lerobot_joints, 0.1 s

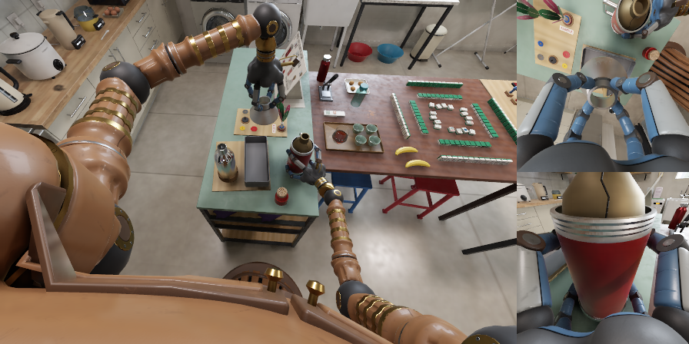R joints 20 5 -30 69 102 -33 28, 752 -3 89, 74 66 -15, 39 -60 -70, 145, tips 0 -84 179, 78 4 179, 5 81 179, -81 -4 179. L joints 38 76 -80 92 76 -100 129, 741 184 405, 1 0 -100, -22 -98 0, 49, tips 0 33 178, 33 0 178, 0 -36 179, -35 0 178. Torso joints 552. Base. Head 16 59. Camera 102 20 980, 49 14 -86, 28 -96 0
{"right_j1.pos": 20.4, "right_j2.pos": 5.4, "right_j3.pos": -30.3, "right_j4.pos": 69.2, "right_j5.pos": 102.2, "right_j6.pos": -32.9, "right_j7.pos": 28.1, "right_grip.pos": 74, "right_thumb_x.pos": 0.0, "right_thumb_y.pos": -84.4, "right_thumb_z.pos": 178.8, "right_index_x.pos": 78.0, "right_index_y.pos": 3.9, "right_index_z.pos": 179.0, "right_middle_x.pos": 5.0, "right_middle_y.pos": 80.5, "right_middle_z.pos": 178.9, "right_ring_x.pos": -80.5, "right_ring_y.pos": -4.2, "right_ring_z.pos": 178.9, "left_j1.pos": 38.1, "left_j2.pos": 75.9, "left_j3.pos": -80.1, "left_j4.pos": 92.1, "left_j5.pos": 75.6, "left_j6.pos": -99.8, "left_j7.pos": 129.0, "left_grip.pos": 25, "left_thumb_x.pos": 0.0, "left_thumb_y.pos": 32.8, "left_thumb_z.pos": 178.0, "left_index_x.pos": 33.5, "left_index_y.pos": -0.2, "left_index_z.pos": 178.1, "left_middle_x.pos": -0.2, "left_middle_y.pos": -35.9, "left_middle_z.pos": 178.9, "left_ring_x.pos": -34.7, "left_ring_y.pos": 0.1, "left_ring_z.pos": 178.2, "t1.pos": 552.3, "forward.pos": 0.0, "left.pos": 0.0, "turn_left.pos": 0.0, "pan.pos": 16.4, "tilt.pos": 59.4}

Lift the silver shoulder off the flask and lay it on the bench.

{"right_j1.pos": 20.2, "right_j2.pos": 5.3, "right_j3.pos": -30.2, "right_j4.pos": 69.1, "right_j5.pos": 103.5, "right_j6.pos": -33.0, "right_j7.pos": 26.8, "right_grip.pos": 67, "right_thumb_x.pos": 2.0, "right_thumb_y.pos": -68.4, "right_thumb_z.pos": 179.8, "right_index_x.pos": 52.0, "right_index_y.pos": -15.1, "right_index_z.pos": 176.0, "right_middle_x.pos": -14.8, "right_middle_y.pos": 53.5, "right_middle_z.pos": 175.9, "right_ring_x.pos": -54.5, "right_ring_y.pos": 14.8, "right_ring_z.pos": 175.9, "left_j1.pos": 43.5, "left_j2.pos": 76.1, "left_j3.pos": -80.4, "left_j4.pos": 92.8, "left_j5.pos": 76.2, "left_j6.pos": -99.7, "left_j7.pos": 122.4, "left_grip.pos": 18, "left_thumb_x.pos": 0.0, "left_thumb_y.pos": 14.2, "left_thumb_z.pos": 169.1, "left_index_x.pos": 5.3, "left_index_y.pos": -2.2, "left_index_z.pos": 163.0, "left_middle_x.pos": 3.6, "left_middle_y.pos": -5.8, "left_middle_z.pos": 162.8, "left_ring_x.pos": -7.8, "left_ring_y.pos": -0.6, "left_ring_z.pos": 164.3, "t1.pos": 551.4, "forward.pos": -0.1, "left.pos": 0.1, "turn_left.pos": 0.0, "pan.pos": 16.4, "tilt.pos": 59.4}
